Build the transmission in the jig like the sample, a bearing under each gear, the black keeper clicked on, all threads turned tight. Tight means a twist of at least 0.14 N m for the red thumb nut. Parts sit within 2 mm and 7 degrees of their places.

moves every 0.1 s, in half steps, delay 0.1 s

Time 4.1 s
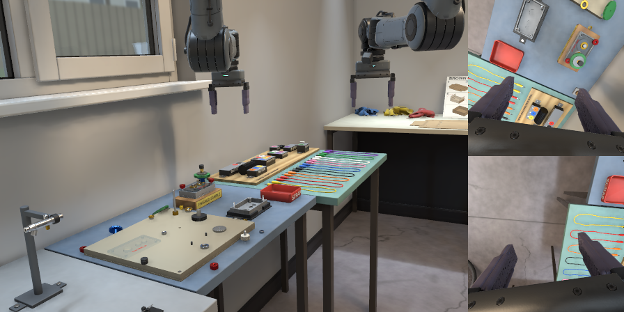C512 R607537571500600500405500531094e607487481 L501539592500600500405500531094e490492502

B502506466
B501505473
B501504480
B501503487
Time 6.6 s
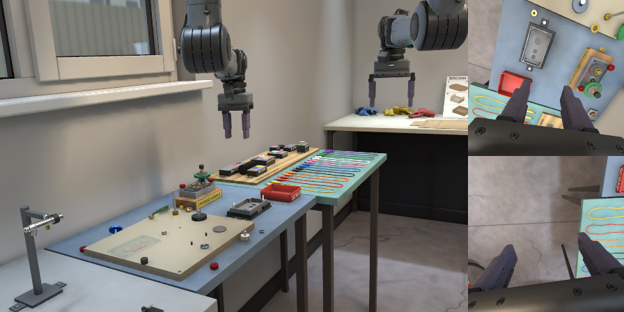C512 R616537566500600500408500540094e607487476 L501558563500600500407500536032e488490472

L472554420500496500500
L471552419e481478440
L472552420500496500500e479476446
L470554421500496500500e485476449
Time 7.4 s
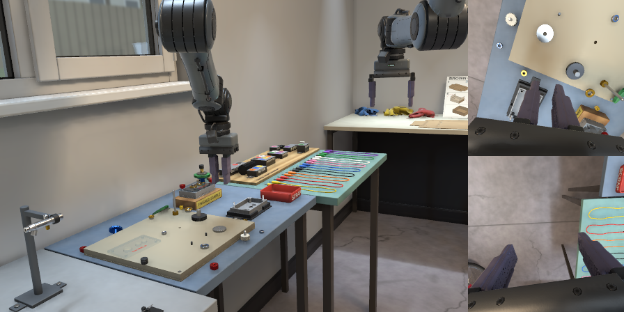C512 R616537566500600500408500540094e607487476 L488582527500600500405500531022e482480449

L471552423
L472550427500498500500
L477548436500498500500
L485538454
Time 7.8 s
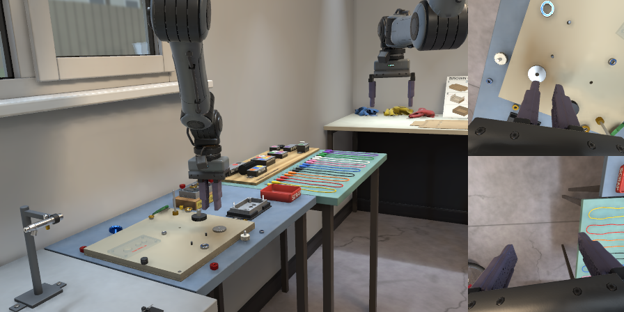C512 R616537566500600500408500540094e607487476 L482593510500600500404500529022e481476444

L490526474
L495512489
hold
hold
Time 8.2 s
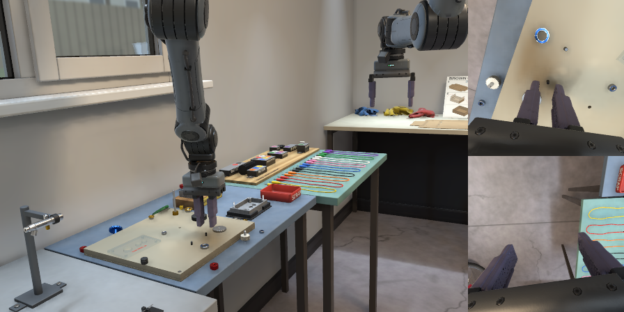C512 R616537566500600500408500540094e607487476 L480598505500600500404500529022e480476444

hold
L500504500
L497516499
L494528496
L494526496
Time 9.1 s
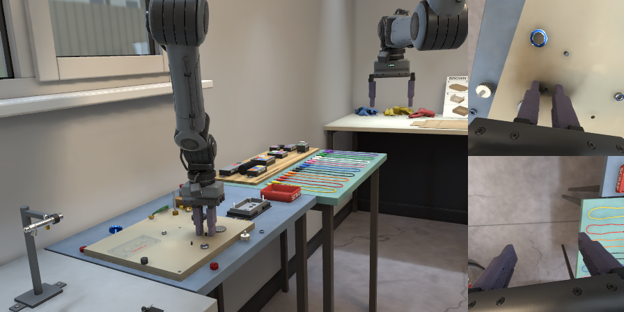C512 R616537566500600500408500540094e607487476 L479604504500600500404500529022e480479448

hold
hold
L500498500500500500478
hold
hold
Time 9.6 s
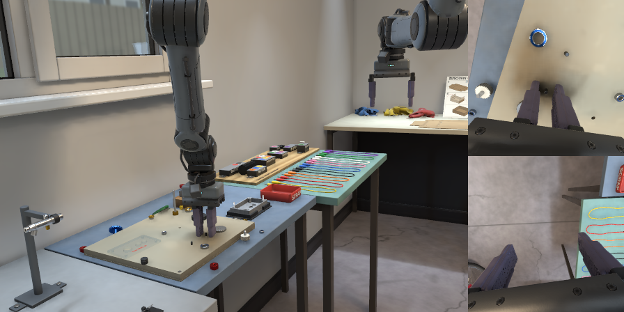C512 R616537566500600500408500540094e607487476 L479604505500600500404500529022e480479448

hold
hold
hold
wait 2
L500486500
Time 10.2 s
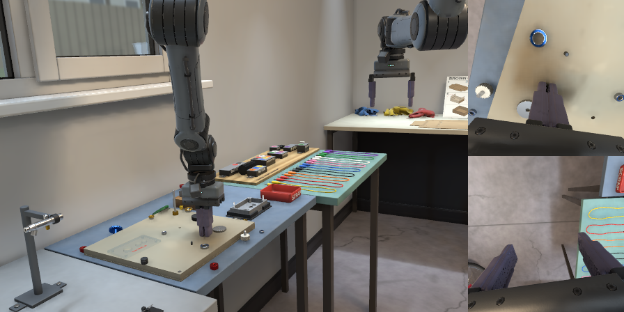C512 R616537566500600500408500540094e607487476 L479604505500600500404500529003e480479448

L500470500
L503452501500498500500
L504442505
L511446515500496500500e491484480
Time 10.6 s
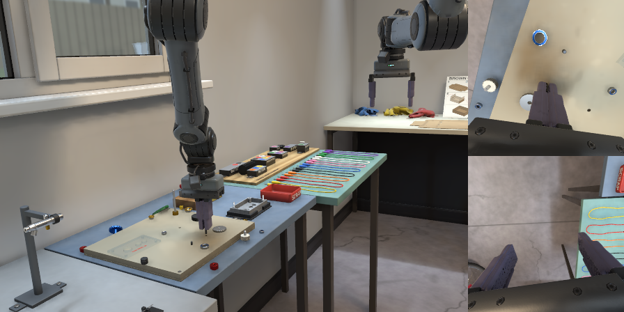C512 R616537566500600500408500540094e607487476 L480596505500600500404500528003e480475442

L520458528500492500500e489496496
L534474548500490500500
L547492564500488500500
L554506574500486500500
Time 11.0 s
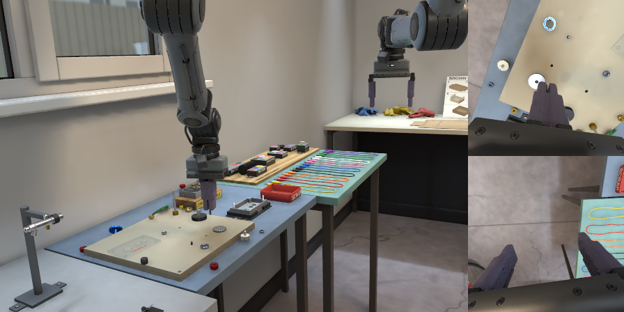C512 R616537566500600500408500540094e607487476 L485588513500600500402500522003e481477444

L555516576500484500500
L556520578500484500500
L558520577500486500500
L554520574500486500500
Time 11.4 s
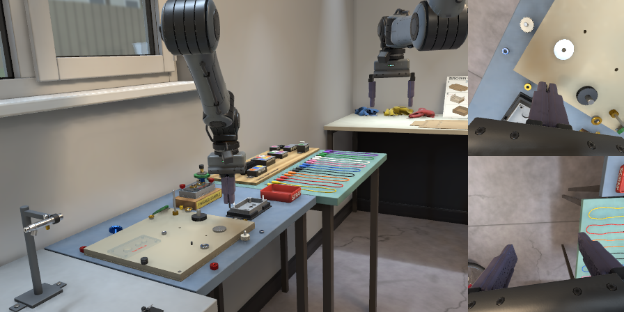C512 R616537566500600500408500540094e607487476 L498592530500600500401500510003e486486459

L546522565500488500500
L535520546500494500500
L522516529500498500500
L508510512
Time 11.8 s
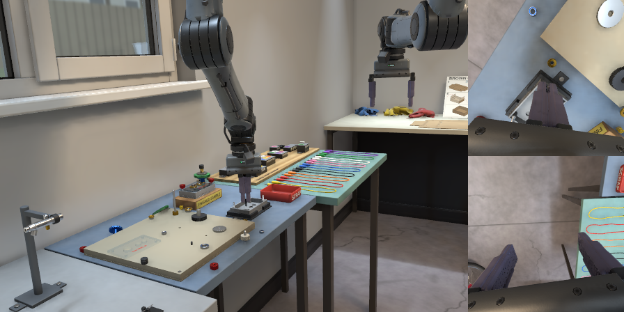C512 R616537566500600500408500540094e607487476 L507596543500600500400500503003e491490471

hold
L500500500
hold
hold
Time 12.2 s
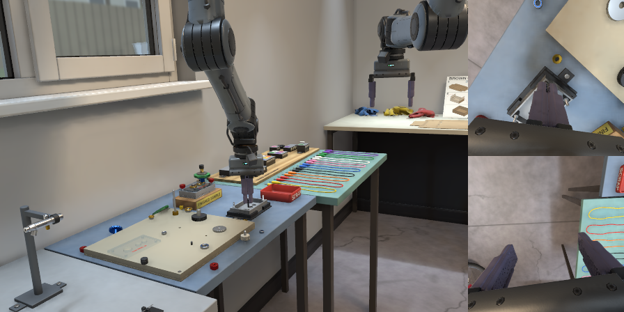C512 R616537566500600500408500540094e607487476 L508597544500600500400500503003e491490472

hold
L498504501
L499510503
L499508503
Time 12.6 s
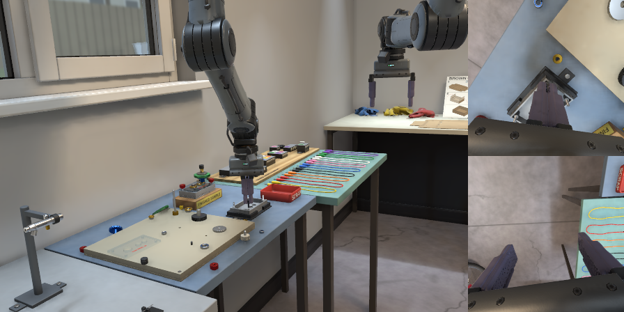C512 R616537566500600500408500540094e607487476 L508598544500600500400500503003e491491472

L500506500
L499506498
L499508498
L499510498
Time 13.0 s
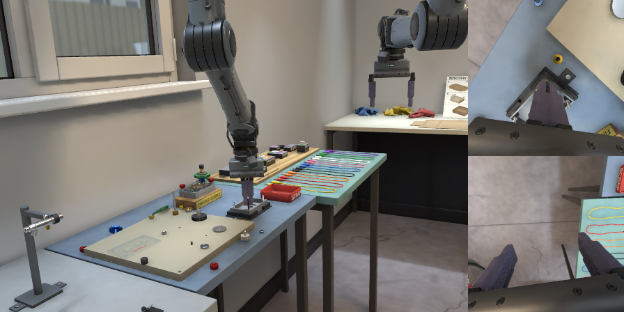C512 R616537566500600500408500540094e607487476 L508599544500600500400500503003e491491473

L498514496
hold
L498512492
hold
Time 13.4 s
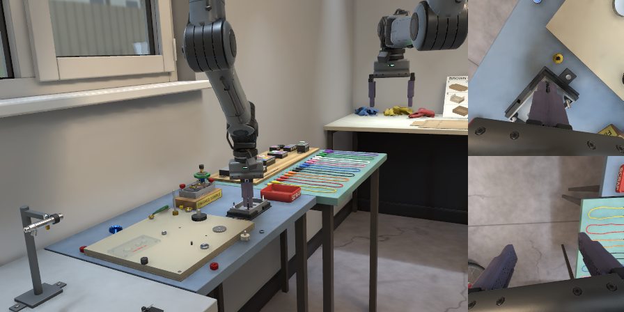C512 R616537566500600500408500540094e607487476 L507600544500600500400500503003e491491474

hold
L500502496
L501500497498500501510
L501500497498500501506
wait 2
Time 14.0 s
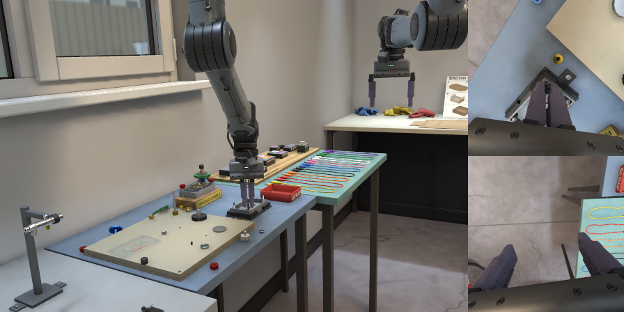C512 R616537566500600500408500540094e607487476 L508600544500600500400500503009e491491474

hold
L500494500
L500488500
L500488500
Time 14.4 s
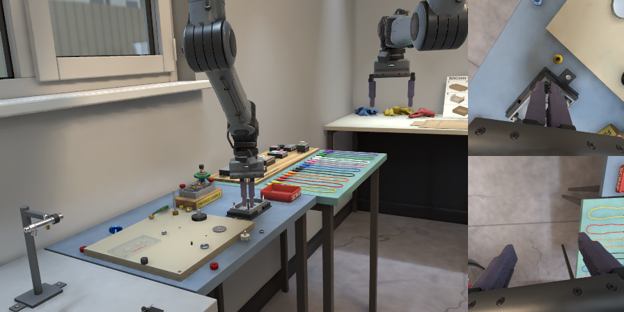C512 R616537566500600500408500540094e607487476 L507599544500600500400500503009e491491473

L500492500500500500491
hold
L500502500
L500506500
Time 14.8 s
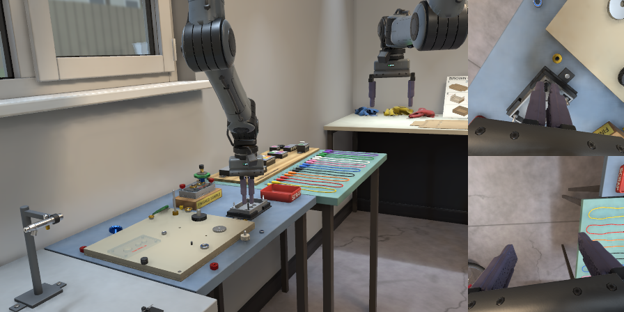C512 R616537566500600500408500540094e607487476 L507598544500600500400500503000e491491472

L500510500
L499510498
L497512495
hold
L499512494
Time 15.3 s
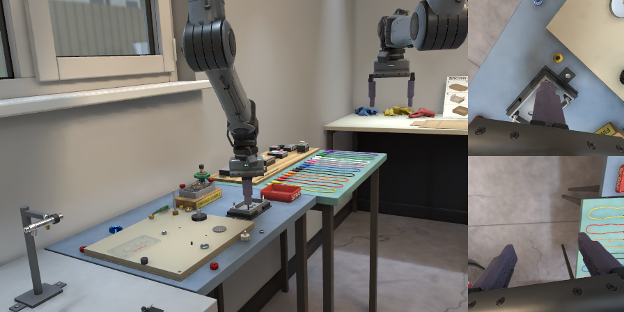C512 R616537566500600500408500540094e607487476 L508599544500600500400500503000e491491473

hold
hold
L498516492
L498520492
L498524490
L497526488
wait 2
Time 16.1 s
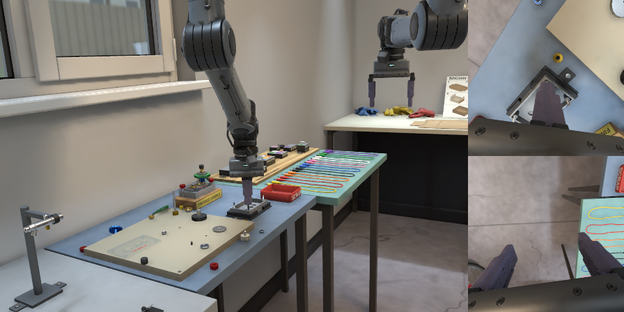C512 R616537566500600500408500540094e607487476 L508599544500600500400500503000e491490473

L495534485
L495542480
hold
L502502495500500500510
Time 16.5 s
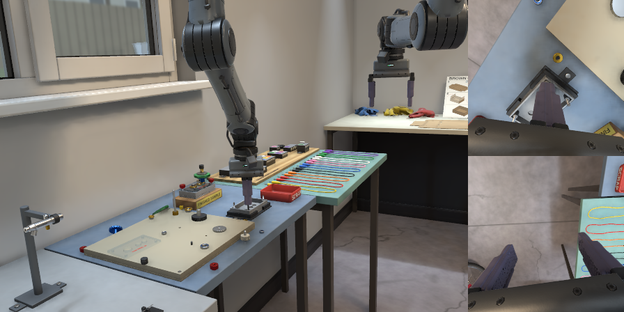C512 R616537567500600500408500540094e607487476 L507599544500600501400500503000e491490472

L503502496500500500505
hold
hold
hold
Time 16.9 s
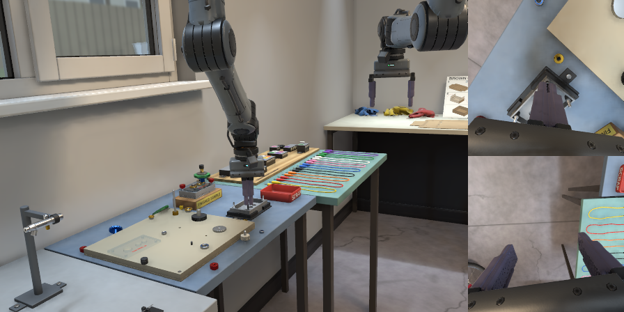C512 R616537566500600500408500540094e607487476 L508599544500600501400500503000e491491472

L499496498498500501500
L499492498497500499514
L498490501
L498490501
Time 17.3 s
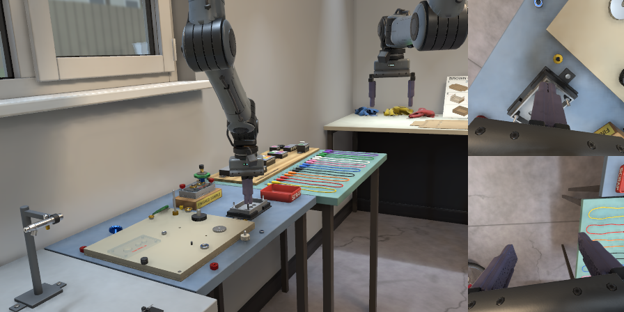C512 R616537566500600500408500540094e607487476 L508597544501600500400501503001e491490472

hold
L499498498
hold
hold
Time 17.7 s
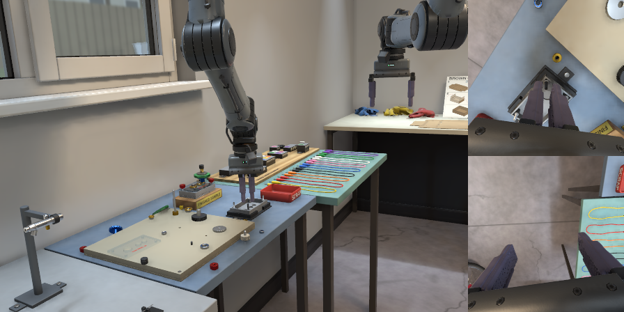C512 R616537566500600500408500540094e607487476 L507596544501600500400501503014e491490471

hold
L500502500499500503486
L501502502
L501504502
L500506500
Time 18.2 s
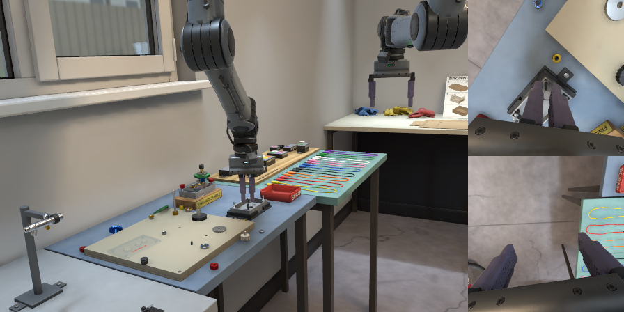C512 R616537566500600500408500540094e607487476 L507597544499600499400499503007e491490472

L500506500
L501506502
L501508502
L500508500
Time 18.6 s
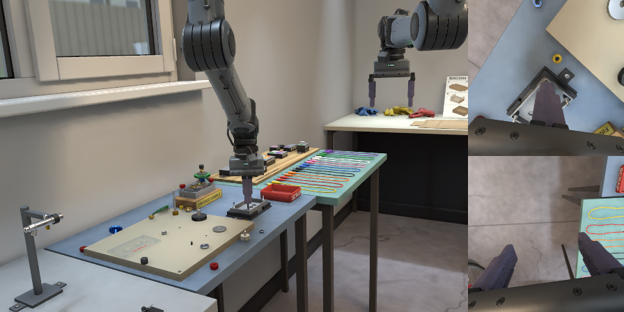C512 R616537566500600500408500540094e607487476 L508598544499600499400499503000e491491473

L500506500
L500504500
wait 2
L499504498
L498504496
L499504494
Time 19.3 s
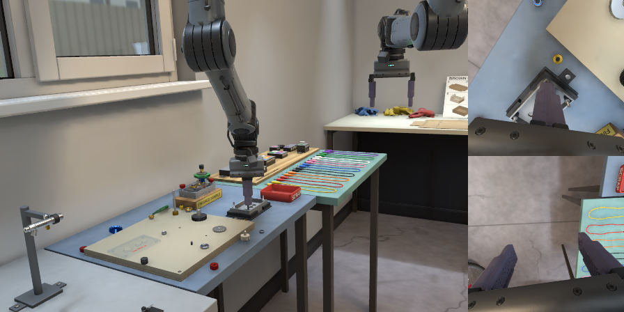C512 R616537566500600500408500540094e607487476 L508599544499600500400499503000e491491473

hold
L498508492
L498512492
hold
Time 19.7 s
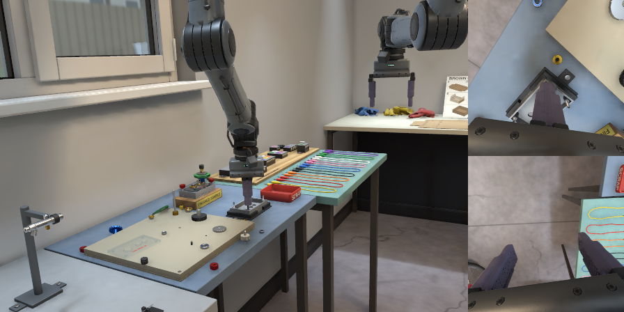C512 R616537566500600500408500540094e607487476 L507599544499600500400499503000e491490472

hold
L500516491
L501518488
L500520487
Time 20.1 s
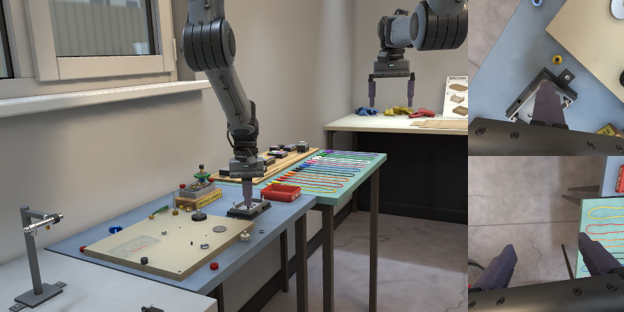C512 R616537566500600500408500540094e607487476 L507599544499600500400499503000e491491473

L499520487
L500520487
L500520487
hold
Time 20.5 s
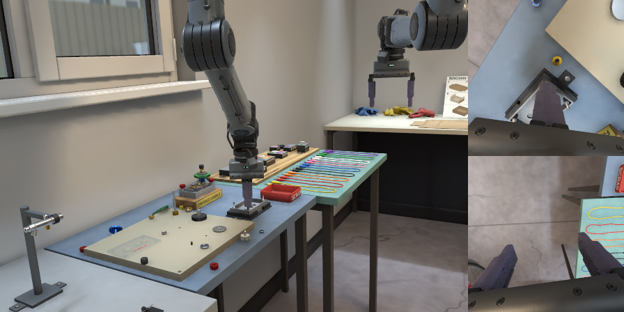C512 R616537566500600500408500540094e607487476 L507600543499600501400499503000e491491472

hold
L501508493
L502500495
L497490488
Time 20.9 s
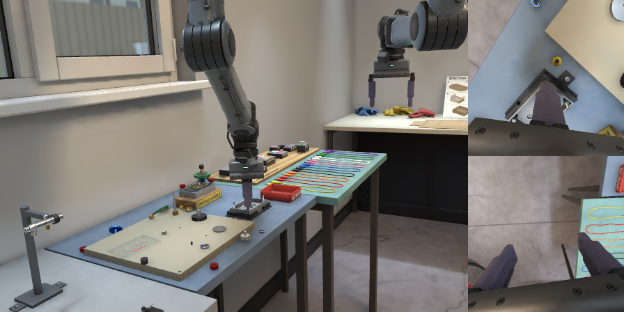C512 R616537566500600500408500540094e607487476 L507600543499600500400499503000e491491472

R500500500 L486482480
L468484455
L453490433500500500522
L443496421
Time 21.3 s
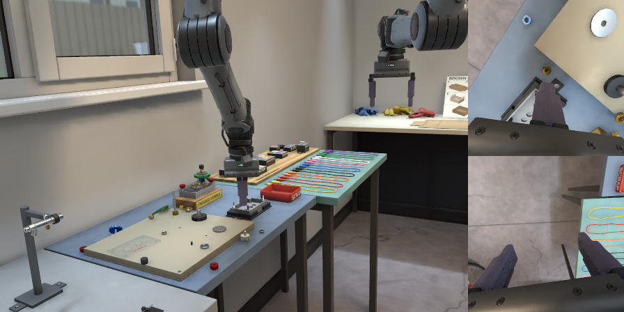C512 R616537566500600500408500540094e607487476 L501597533499600500400499503000e488487462

L440500418
L439502416
L440502413
L438502414e464464451
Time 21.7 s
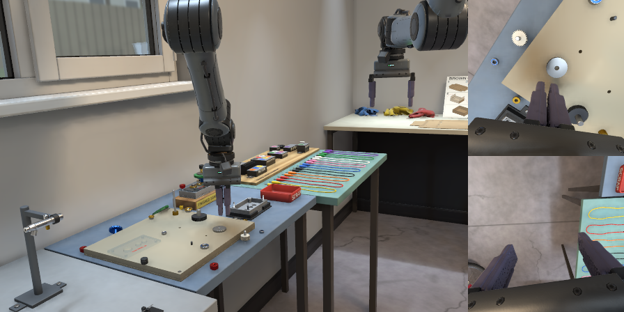C512 R616537566500600500408500540094e607487476 L488596515499600500400499503021e485480448

L439504416e460464457
L440504420e473466462
L450506426
L461510445
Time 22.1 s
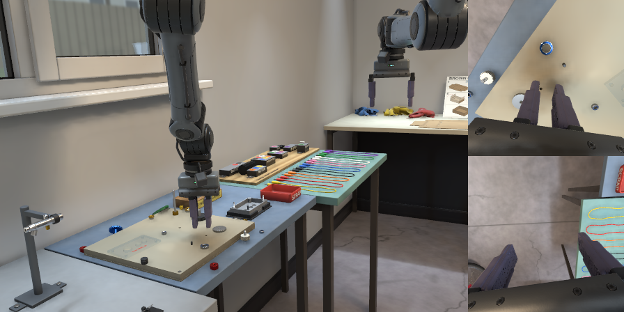C512 R616537566500600500408500540094e607487476 L475597496499600500400499503022e478472440

L475512465500498500500
L489508485
hold
hold
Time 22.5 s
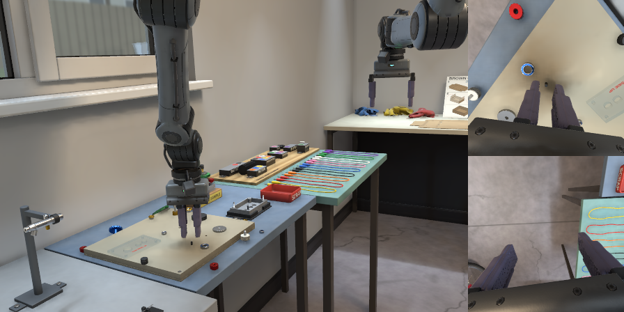C512 R616537566500600500408500540094e607487476 L472599492499600500400499503022e477471439

hold
L500514500500500500493
L500526500
L500524500
L500516500
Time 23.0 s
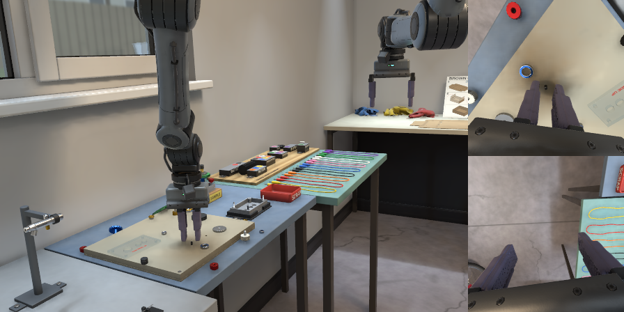C512 R616537566500600500408500540094e607487476 L472603492499600500400499503022e477474441

L500508500
L501504502
hold
L500502500
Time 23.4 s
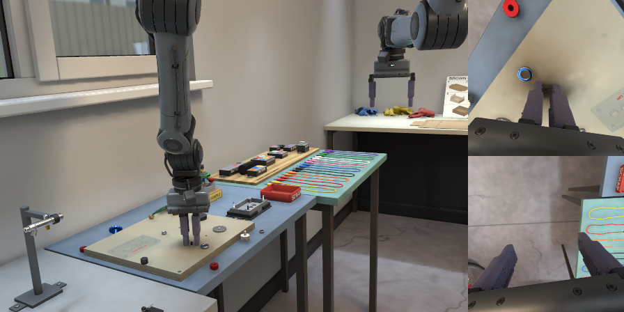C512 R616537566500600500408500540094e607487476 L472604492499600500400499503015e477474442

L500500500500500500485
L500500500
hold
hold
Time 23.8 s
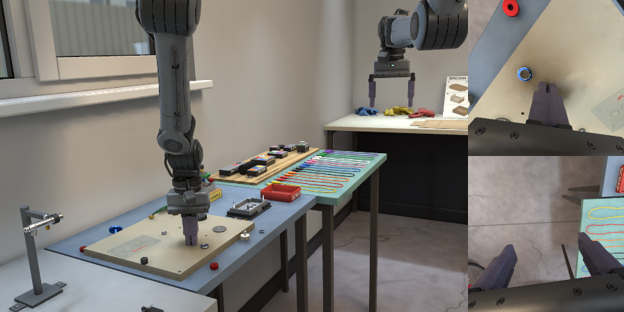C512 R616537566500600500408500540094e607487476 L472605492499600500400499503003e477474442

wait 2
L500484500
L500468500
L501450502
L503438507
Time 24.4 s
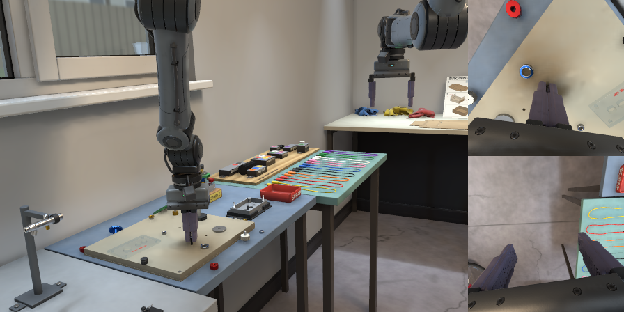C512 R616537566500600500408500540094e607487476 L472600492499600500400499503003e477471438

L509442520
L520456539500498500500
L531474561500496500500
L538490577500494500500
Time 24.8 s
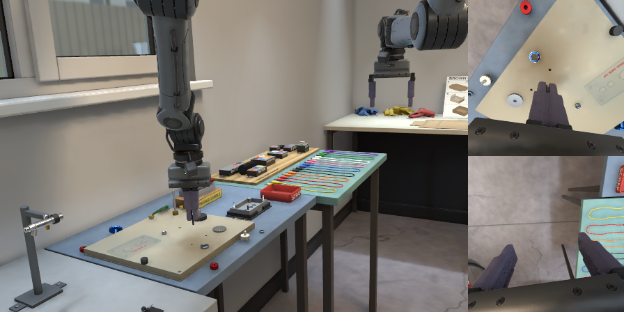C512 R616537566500600500408500540094e607487476 L475588498499600500400499501003e479470436

L542502586500494500500
L544508590500494500500
L545512592500494500500
L545512592500494500500
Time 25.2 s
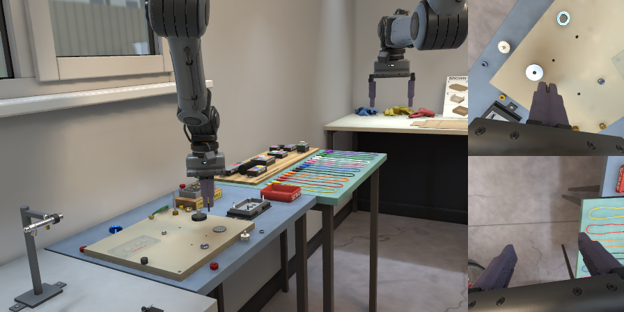C512 R616537566500600500408500540094e607487476 L484589518500600500400500497003e482479448

L545512592500494500500
L545512592500494500500
L545512592500494500500
L545510592500494500500
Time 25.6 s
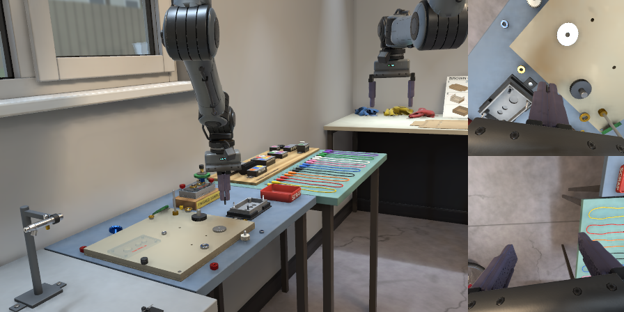C512 R616537566500600500408500540094e607487476 L494592538500600500400500492003e485488465

L545510592500494500500
L545512592500494500500
L542514586500494500500
L538514577500496500500
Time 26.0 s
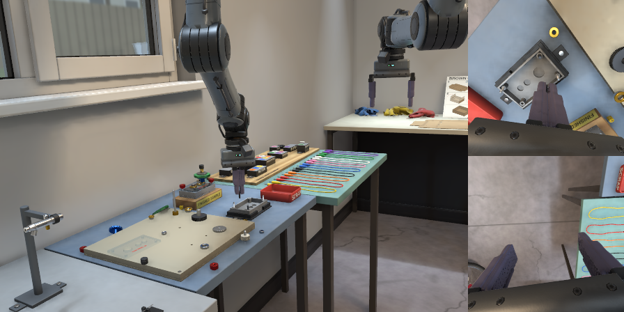C512 R616537566500600500408500540094e607487476 L504594559499600499401499487003e490493486

L529514557
L517514536
L507510514502498499500
hold
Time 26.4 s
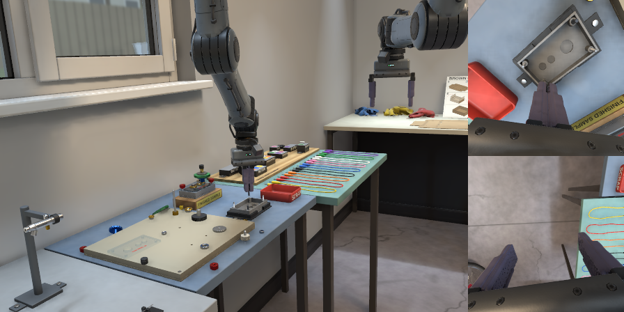C512 R616537566500600500408500540094e607487476 L509597570499600499401499486003e494493496

L499500498500500500500
hold
hold
L501504497
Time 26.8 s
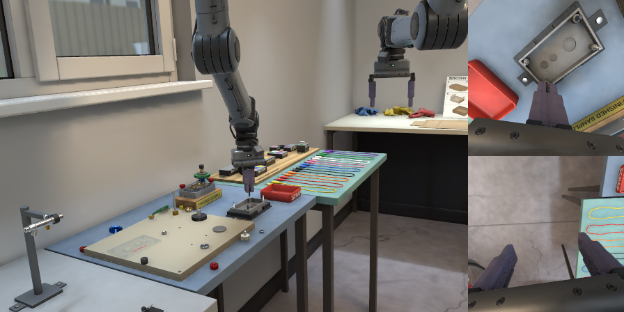C512 R616537566500600500408500540094e607487476 L509597570500600500401499485003e493493496

L501508497
L500508500
L498506501
L500506500
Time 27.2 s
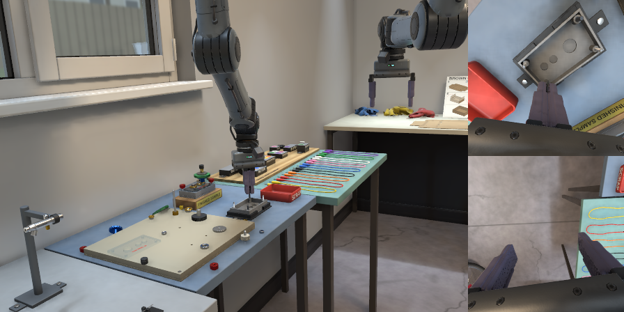C512 R616537566500600500408500540094e607487476 L509599570500600499401499485003e494493497

L501508497
L501508497
L498510496
hold
